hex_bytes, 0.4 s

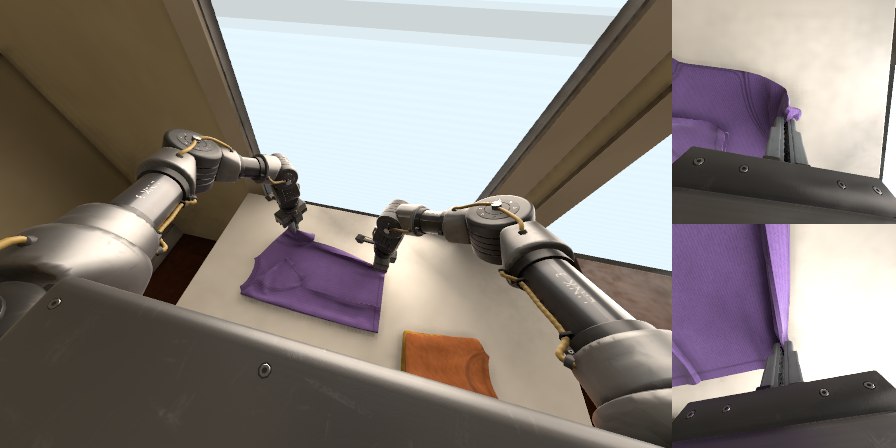R 154 763 353, 0 100 0, 24 0 97, 3. L -161 726 503, -1 100 0, 66 0 75, 3. Base. Head 14 54. Camera 786, 0 81 58, 100 0 0

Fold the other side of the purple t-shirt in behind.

8057B27A57977FB7FFF987A17436FB7D980D6FFFFF800800800800800
